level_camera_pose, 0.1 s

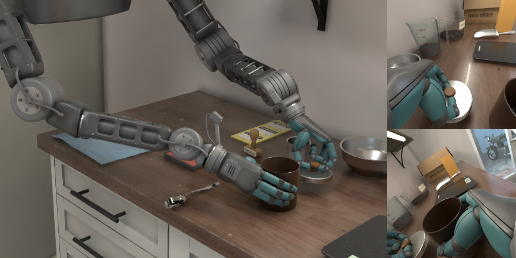R 206 628 1273, 84 43 33, 37 0 -93, 75, tips 16 2 124, 21 91 125, 4 94 125, -13 92 122. L 294 641 1351, -8 89 -45, -98 0 18, 4, tips 18 -33 105, 18 -60 107, 6 -45 62, -10 -43 55. Camera 682, 1 37 93, 100 -3 0
R551657568584543533537500407075t500500500i500500500m500500500r500500500 L574660588492589455402500518004t500500500i500500500m500500500r500500500

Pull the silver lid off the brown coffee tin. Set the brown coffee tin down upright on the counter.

R551657568584544533537500407060t500536496i499480499m500488499r500494500 L574668587491589455402500520000t501489494i503514492
